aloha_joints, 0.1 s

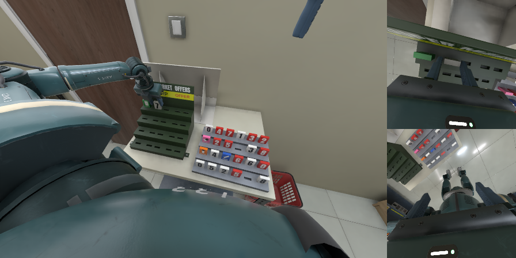R joints 154 13 -101 86 -29 100 -108, 288 -3 539, 0 0 -100, 0 -100 0, 110. L joints 87 93 -95 105 -104 67 39, 415 522 171, 31 13 -94, 40 -92 0, 43. Torso joints 492. Base. Head 37 47. Camera 93 48 560, 55 41 -73, 60 -80 0
[1.526, 1.615, -1.654, 1.830, -1.813, 1.173, 0.679, 0.39, 2.680, 0.227, -1.767, 1.507, -0.504, 1.737, -1.880, 1.00, 0.492, 0.000, 0.000, 0.000, 0.642, 0.822]

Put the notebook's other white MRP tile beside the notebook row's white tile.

[1.535, 1.618, -1.638, 1.832, -1.804, 1.196, 0.672, 0.39, 2.680, 0.227, -1.767, 1.507, -0.504, 1.737, -1.880, 1.00, 0.492, 0.000, 0.000, 0.000, 0.639, 0.820]
